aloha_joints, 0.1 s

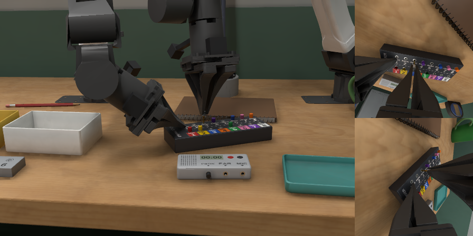R joints 17 28 105 41 38 8, 347 -71 35, -16 77 -62, -12 60 79, 0. L joints 52 32 77 66 104 73, 321 -31 55, 25 9 -96, -37 93 -1, 6. Camera 1034 -13 263, -95 -9 -30, -8 100 -2
[0.905, 0.564, 1.342, 1.148, 1.822, 1.279, 0.07, 0.289, 0.497, 1.830, 0.711, 0.668, 0.141, 0.00]

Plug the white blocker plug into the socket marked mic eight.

[0.882, 0.487, 1.381, 1.127, 1.816, 1.245, 0.00, 0.289, 0.497, 1.830, 0.711, 0.668, 0.141, 0.00]
